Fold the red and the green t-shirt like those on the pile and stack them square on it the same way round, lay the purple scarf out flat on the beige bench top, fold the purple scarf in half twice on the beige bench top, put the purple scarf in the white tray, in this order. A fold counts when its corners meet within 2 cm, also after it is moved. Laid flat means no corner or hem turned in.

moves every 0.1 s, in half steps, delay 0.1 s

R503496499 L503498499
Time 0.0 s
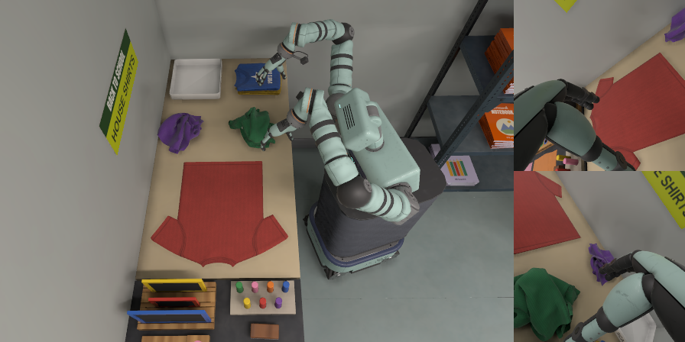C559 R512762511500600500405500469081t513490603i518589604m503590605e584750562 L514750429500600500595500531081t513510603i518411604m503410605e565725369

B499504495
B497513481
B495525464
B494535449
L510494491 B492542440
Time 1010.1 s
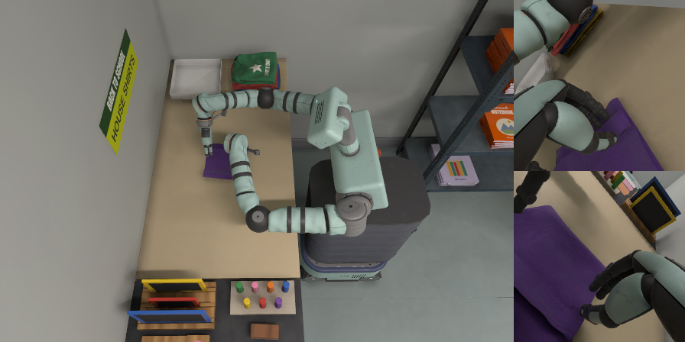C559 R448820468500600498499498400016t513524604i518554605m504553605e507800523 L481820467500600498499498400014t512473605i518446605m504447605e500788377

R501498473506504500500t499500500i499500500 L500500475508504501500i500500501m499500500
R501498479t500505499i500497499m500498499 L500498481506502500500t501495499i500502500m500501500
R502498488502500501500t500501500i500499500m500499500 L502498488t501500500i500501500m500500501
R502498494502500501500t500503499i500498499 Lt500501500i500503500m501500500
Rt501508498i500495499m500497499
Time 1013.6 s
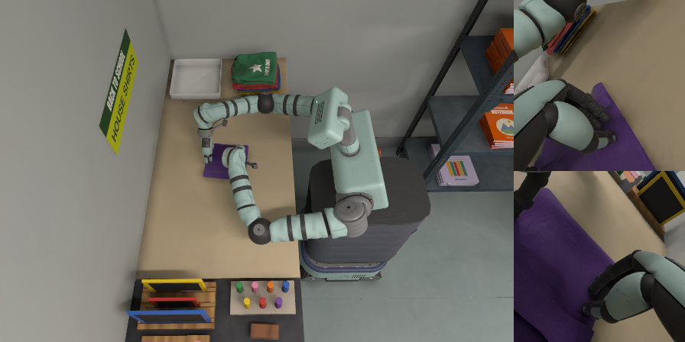C559 R447828464500600502496502400011t512527605i518551605m504551605e507804520 L480829462500600504496504400011t512472604i518449605m503448605e501798370

R502496505t500482499i500518500m500515500 L502500505t501529499i500482500m500484500
R502496505t500480499i500518500m500517500 L502502505t501534497i500480500m501480500
R502498505t500480499i500518500m500521500 L502502505t501536494i500478499m501476499
R502498505t500482499i500518499m500521500 L502502505t502533490i500480498m500477499
R502498505t501486498i500513498m500518499 L502500505503500499500t502522490i500486497m500482499
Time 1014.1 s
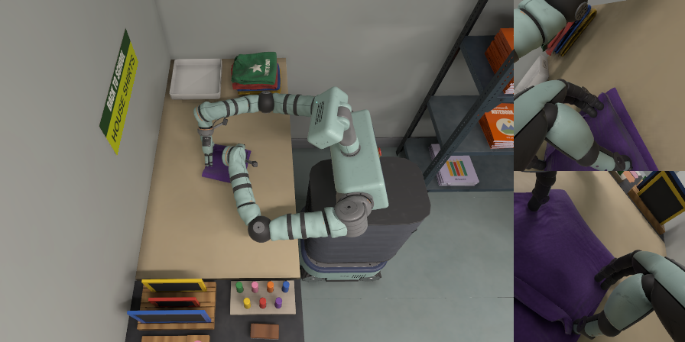C559 R448828465500600502496501400059t512503605i518576606m504574606e508804521 L480829464500600503496503400072t514508603i518422606m504423605e501798372

R502498505m500515499 L502498505t499504498i500490496m500488499
R502498505t500496499m499511498 L502498505t498492503i500497499m500492499
R502498505 L502500505t498486507i500501501m501496500
R502498505 L502502505i500504502m501499500
R502498505i500504499m500497501 L502502505t499491504m501502501
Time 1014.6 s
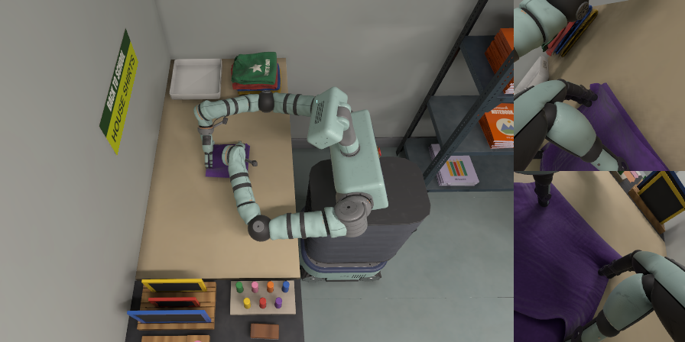C559 R447829467500600501496501400081t513489603i518586605m503595604e508804522 L480830466501600505496505400081t514518600i518407603m503404604e501799373

R502498505i500505498m500495501 L502504505t499491503m500503500
R502500505i500505498m500494501 L502504507t499490503m500504500
R502500505 L502502507t500490503m500504500
R502500507i500503499 L502502505t500490503m500504500
R502500507m501497501 L502502505t500490503m500503501
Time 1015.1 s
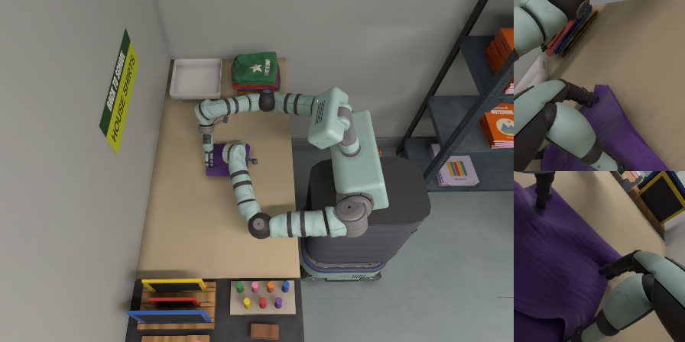C559 R448829469499600501496501400081t512489603i518588605m503591605e509805523 L480829467501600504496504400081t512513602i518410604m504408604e501798376

R502498507 L502502507t501491503m500503501
R502498507i500502499 L502502507t501491503
R502500507i501500500m500497501 L502502507
R502500507i500499500m500497501 L502502507
R502500507m500496501 L502502507
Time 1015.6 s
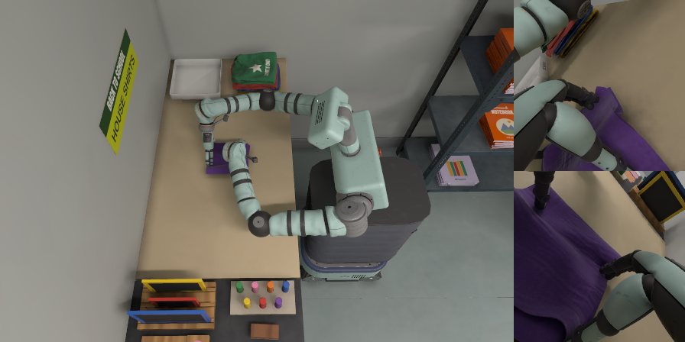C559 R448829470499600501496501400081t512489603i518589604m504591605e509805524 L480829469501600504496504400081t512510603i518410604m504411605e501798377

R501500504 L502502505t501493502
R501500504 L502502505m499499500
R502500507i500503499 L502502507t502494501
R502498507i500504499 L502500507t502495501m500499500
R502498507i500504499 L502500505
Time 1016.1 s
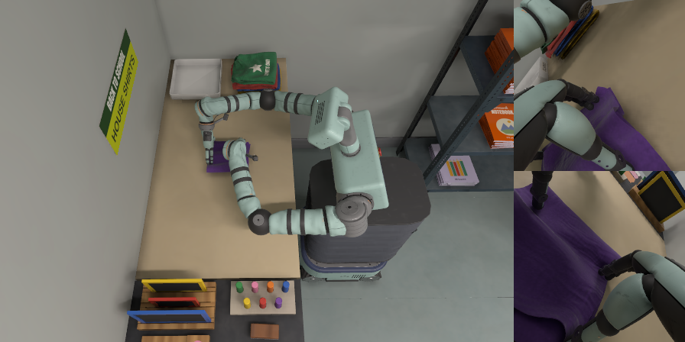C559 R448829472499600501496501400081t512489603i518587605m504590605e510804525 L481829471501600504496504400081t513508604i518410604m503411605e501797379

Rm499496501 L501500504t501497501
R502500501i500501500 Lt501498501
Ri500499500 L503502499t500499500
R503498499 L503502499
Rm500497500
